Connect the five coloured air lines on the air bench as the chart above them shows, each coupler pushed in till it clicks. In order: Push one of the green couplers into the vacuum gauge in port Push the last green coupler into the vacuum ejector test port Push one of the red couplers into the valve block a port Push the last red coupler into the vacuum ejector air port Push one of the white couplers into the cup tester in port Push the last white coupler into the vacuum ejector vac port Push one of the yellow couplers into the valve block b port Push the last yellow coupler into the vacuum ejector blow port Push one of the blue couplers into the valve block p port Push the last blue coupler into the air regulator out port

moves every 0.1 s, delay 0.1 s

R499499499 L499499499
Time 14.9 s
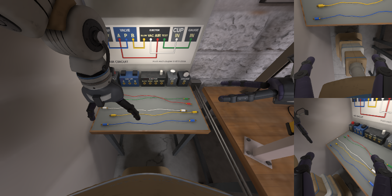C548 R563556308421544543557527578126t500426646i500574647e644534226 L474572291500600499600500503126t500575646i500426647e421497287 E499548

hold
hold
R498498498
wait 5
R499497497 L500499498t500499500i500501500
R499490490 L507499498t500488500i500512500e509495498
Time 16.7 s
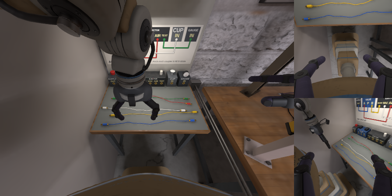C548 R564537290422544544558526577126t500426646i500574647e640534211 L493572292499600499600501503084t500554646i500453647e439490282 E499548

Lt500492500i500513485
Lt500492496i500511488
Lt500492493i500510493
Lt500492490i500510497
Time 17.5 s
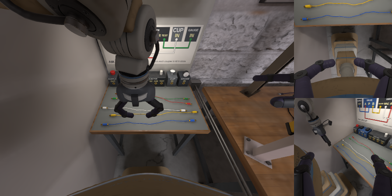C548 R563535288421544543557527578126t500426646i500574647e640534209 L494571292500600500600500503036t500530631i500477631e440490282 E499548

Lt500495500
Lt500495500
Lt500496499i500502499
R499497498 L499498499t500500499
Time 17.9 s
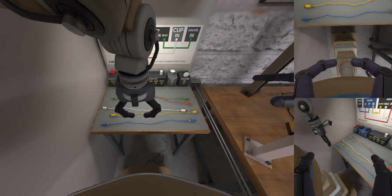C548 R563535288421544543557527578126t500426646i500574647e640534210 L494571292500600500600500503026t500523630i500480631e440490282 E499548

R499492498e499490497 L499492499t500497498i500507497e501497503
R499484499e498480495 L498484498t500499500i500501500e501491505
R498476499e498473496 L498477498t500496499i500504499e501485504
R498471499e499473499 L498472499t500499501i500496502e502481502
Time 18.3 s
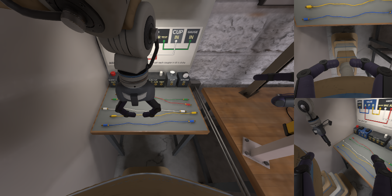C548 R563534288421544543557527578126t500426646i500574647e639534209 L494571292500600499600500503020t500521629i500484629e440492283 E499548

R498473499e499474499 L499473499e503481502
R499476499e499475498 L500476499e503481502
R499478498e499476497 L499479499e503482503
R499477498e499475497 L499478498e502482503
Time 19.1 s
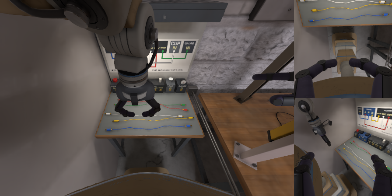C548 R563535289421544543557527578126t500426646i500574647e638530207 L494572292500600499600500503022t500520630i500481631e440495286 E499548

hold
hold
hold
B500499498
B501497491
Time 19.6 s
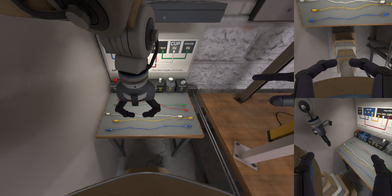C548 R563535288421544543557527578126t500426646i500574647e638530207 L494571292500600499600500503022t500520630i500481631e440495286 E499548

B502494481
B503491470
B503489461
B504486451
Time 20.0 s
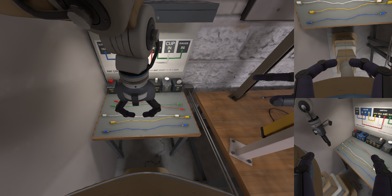C548 R564535289421544543557527578126t500426646i500574647e639530207 L494571292500600499600500503022t500520630i500481631e441495286 E499548

B505482442
B505480435
B505479429
B506477424
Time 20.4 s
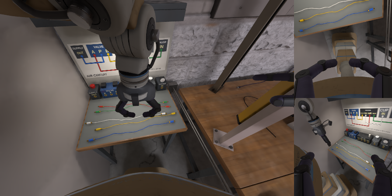C548 R564535288421544543557527578126t500426646i500574647e638530206 L494571292500600499600500503022t500520630i500481631e441495286 E499548

B507476420
B506475417
B506474415
B506474417
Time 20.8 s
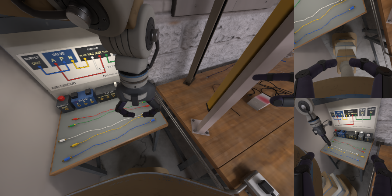C548 R563535288421544543557527578126t500426646i500574647e638530206 L494571292500600499600500503022t500520630i500481631e441495286 E499548

B507475418
B506476421
B506477426
B505479432
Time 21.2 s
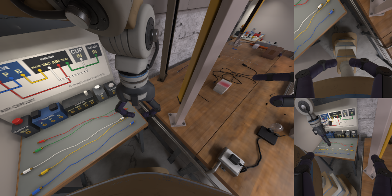C548 R563535288421544543557527578126t500426646i500574647e638530206 L494571292500600499600500503022t500520630i500481631e440495286 E499548

B505481438
B505484445
B504486454
B503489463
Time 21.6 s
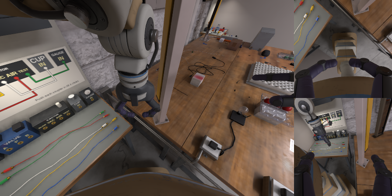C548 R563535288421543543557527578126t500426646i500574647e638530207 L494571292500600499600500503022t500520630i500481631e440495286 E499548

B502492474
B501495484
hold
hold
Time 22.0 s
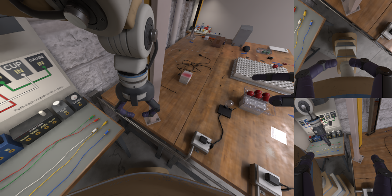C548 R563535288421544543557527578126t500426646i500574647e638530207 L494571292500600499600500503022t500520630i500481631e439495286 E499548

hold
hold
hold
hold
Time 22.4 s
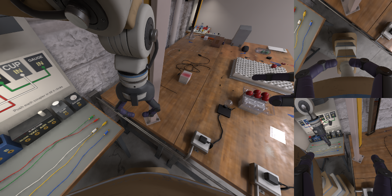C548 R563535289421544543557527578126t500426646i500574647e638530207 L494571292500600499600500503022t500520630i500481631e440495286 E499548

hold
hold
hold
E513501
E539505
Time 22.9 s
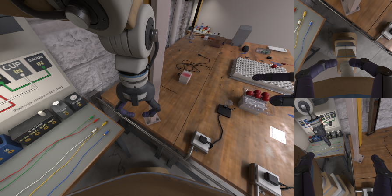C548 R563535289421544543557527578126t500426646i500574647e638530207 L494571292500600500600500503022t500520630i500481631e440495286 E499548

E571509
E593511
E595511
E574508
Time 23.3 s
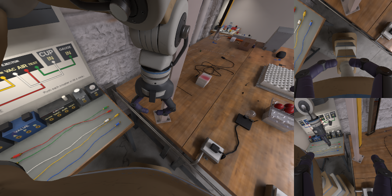C550 R575534273433544560573527562126t500426646i500574647e629529177 L508571293500600500598500480022t500520630i500481631e455495299 E512549

hold
hold
hold
hold
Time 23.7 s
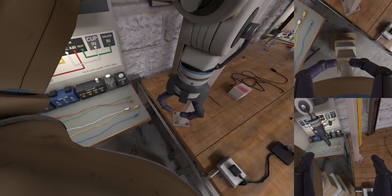C551 R583534254450544575587527542126t500426646i500574647e612529147 L524570289500600500590500456022t500520630i500481631e474494309 E527551

hold
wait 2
L492503507501495497500e490499507
L485507515501490495500e478498514
L479509522502487493500e469497517
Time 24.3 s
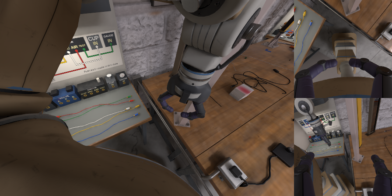C551 R584534253451544575587527542126t500426646i500574647e611529146 L523571290501600500591499458022t500520630i500481631e472494310 E527551

L478511525502485492500e467501518
L478512526502483492500e468506519
L478513526502483492500
L479513526502484492500
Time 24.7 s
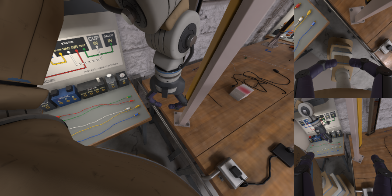C551 R584534253451544575587527542126t500426646i500574647e612529146 L516576300511599504597490478023t500520630i500481631e459495318 E527551

L480513526502484492500
L480514527503483492500
L480515527503483492500
L481515527503483492500
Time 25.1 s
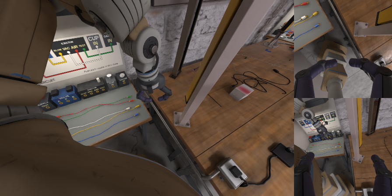C551 R584534253451544575587527542126t500426646i500574647e611529146 L508582312521597511598479501023t500520630i500481631e446501325 E527551

L480515527503483492500
L481515527503484492500
L482516527502484492500
L483516527502484492500
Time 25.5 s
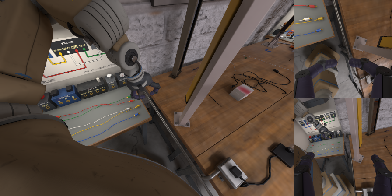C551 R584534253451544575587527542126t500426646i500574647e611529146 L501589323528594521592468523023t500520630i500481631e435508329 E527551

L483516527503483492500
L483516527503483492500e479517502
L483516527503483491500
L484516528503483491500
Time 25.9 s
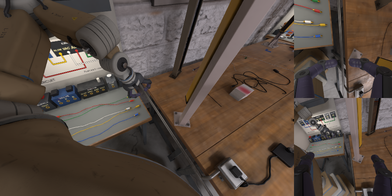C551 R584534253451544575587527542126t500426646i500574647e612529146 L494596335532590530580457543023t500520630i500481631e425517331 E527551

L484517528503483492500
L486517527503483492500
L486518527503483491500
L486517527503484491500
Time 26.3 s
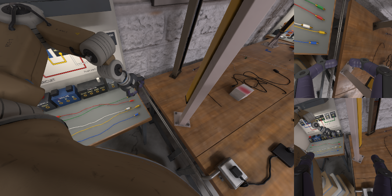C551 R584534253451544575587527542126t500426646i500574647e612529146 L488603347534584542561447559023t500520630i500481631e416526331 E527551

L486517527503484492500
L486518527503483492500
L487517527503484492500
L487518528503483491500
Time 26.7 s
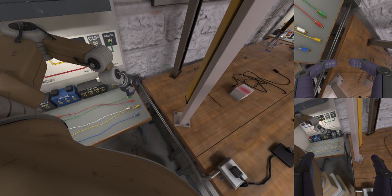C551 R584534253451544575587527542126t500426646i500574647e612529146 L483611359532579553539439569023t500520630i500481631e410535330 E527551

L488518527503483491500
L488518527503483491500
L489517527503484492500
L490516525503485492500
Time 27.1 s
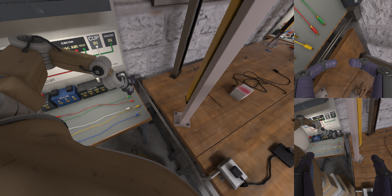C551 R584534253451544575587527542126t500426646i500574647e612529146 L477619371526573563514433573023t500520630i500481631e407542329 E527551

L492514522503487492500
L494511517502490494500
L496507512501493496500
L499503506501496497500
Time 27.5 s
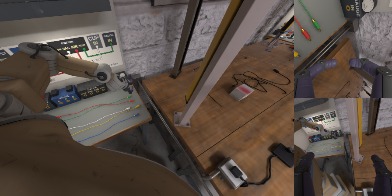C551 R584534253451544575587527542126t500426646i500574647e612529145 L473626381520569569493430571023t500520630i500481631e408548328 E527551

L500500501
hold
hold
hold
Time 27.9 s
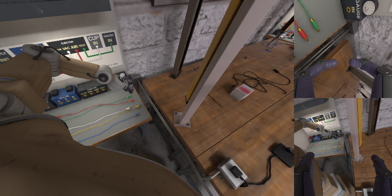C551 R584534253451544575587527542126t500426646i500574647e612529145 L473627383519568571489430570023t500520630i500481631e408549329 E527551

hold
L501498499
hold
L501499499
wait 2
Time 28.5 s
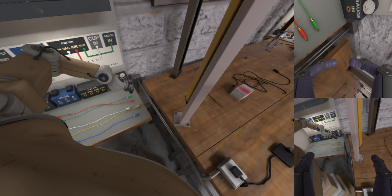C551 R584534253451544575587527542126t500426646i500574647e612529146 L473627383520568571489430570023t500520630i500481631e409549329 E527551

hold
Le496510496
Le491519492
Le490525489
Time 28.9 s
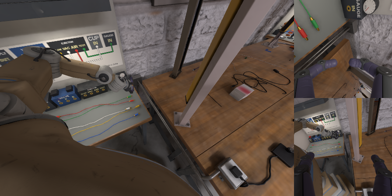C551 R584534253451544575587527542126t500426646i500574647e612529145 L474627383520568571489430571023t500520630i500481631e408550328 E527551

Le491526488
Le493525488
Le494526487
Le496527486
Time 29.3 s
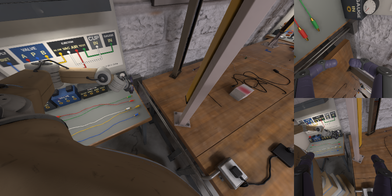C551 R584534253451544575587527542126t500426646i500574647e612529146 L473627383519568571489430571023t500520630i500481631e404560324 E527551

Le497527485
Le498527484
Le501528483
Le504528483
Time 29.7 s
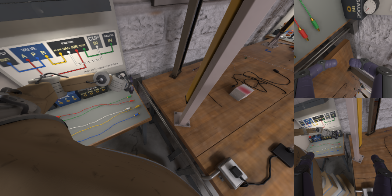C551 R584534253451544575587527542126t500426646i500574647e612529146 L473627383520568570489430571023t500520630i500481631e403572318 E527551

Le506530481
Le509532479
Le512533476
Le516532475
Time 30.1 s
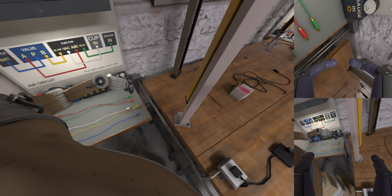C551 R584533253451544575587527542126t500426646i500574647e612529146 L474627383520568570489430571023t500520630i500481631e405584310 E527551

Le519529476
Le522528476
Le529532471
Le531528471
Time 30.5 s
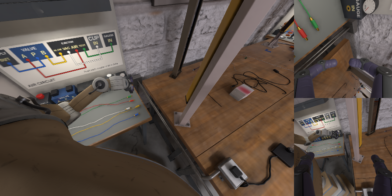C551 R584534253451544575587527542126t500426646i500574647e612529146 L474627383520568570489430571023t500520630i500481631e411595301 E527551

Le527519479
L499498499e517511487
Le512507492
L499499499500500500500
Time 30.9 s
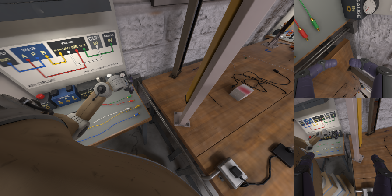C551 R584534253451544575587527542126t500426646i500574647e612529146 L474627383520568570489430571023t500520630i500481631e421604292 E527551

hold
hold
L499499499
L500499498 B501501500
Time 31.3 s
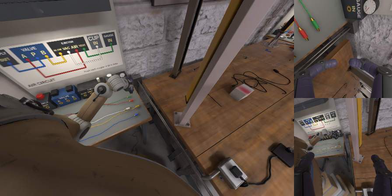C551 R584534253451544575587527542126t500426646i500574647e612529146 L473627383520568571489430570023t500520630i500481631e423605291 E527551

L501499496 B502502500
L501499495 B503504500
L502499493 B504506500
L502499492 B505507500
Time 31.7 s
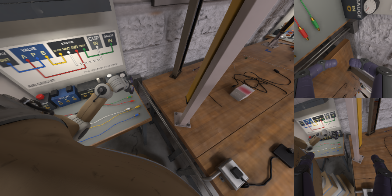C551 R584534253451544575587527542126t500426646i500574647e612529146 L474627382520568571489430570023t500520630i500481631e422605290 E527551

L503499490 B506508500
L504499489 B507510500
L505499488 B508511500
L505499487 B509511500
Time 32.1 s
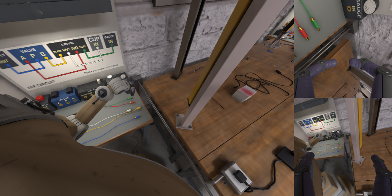C551 R584534253451544575587527542126t500426646i500574647e612529146 L476627378520568571489430570023t500520630i500481631e420605289 E527551

L506499486 B509512500
L506499485 B510513500
L506499484 B510513500
L507499484 B510514500
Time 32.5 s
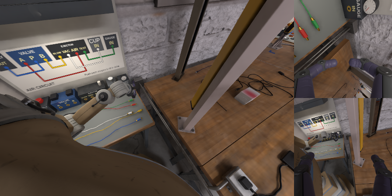C551 R584534253451544575587527542126t500426646i500574647e612529145 L479626372520568571489430570023t500520630i500481631e417604289 E527551

L507499484 B510514500
L507499484 B511514500
L507499485 B510513500
L507499486 B509513500
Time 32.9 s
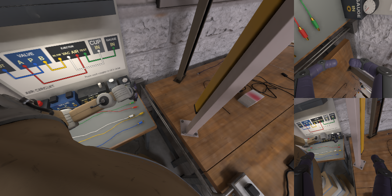C551 R584534253451544575587527542126t500426646i500574647e612529145 L483626366520568571489430570023t500520630i500481631e411599294 E527551

L506499485 B509512500
L505499485 B509511500
L505500488 B508510500
L505500488 B507510500
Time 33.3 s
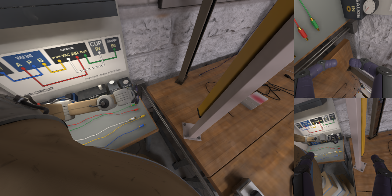C551 R584534253451544575587527542126t500426646i500574647e612529145 L485626360520568571489430570023t500520630i500481631e408592302 E527551

L505499489 B506508500
L503499491 B505506500
L503499492 B504505500
L502500494 B503504500
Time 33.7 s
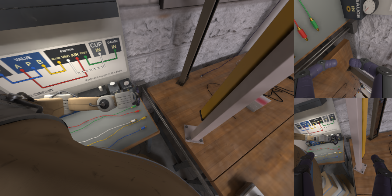C551 R584534253451544575587527542126t500426646i500574647e612529145 L487626357520568571489430570023t500520630i500481631e408587308 E527551

L501499496
hold
hold
hold
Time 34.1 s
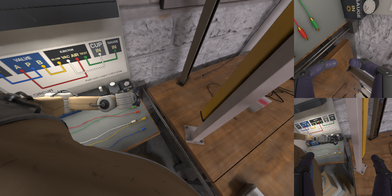C551 R584534253451544575587527542126t500426646i500574647e612529146 L487626356520568571489430571023t500520630i500481631e408586310 E527551

hold
hold
L498504500496498499500
L495510502492495499500
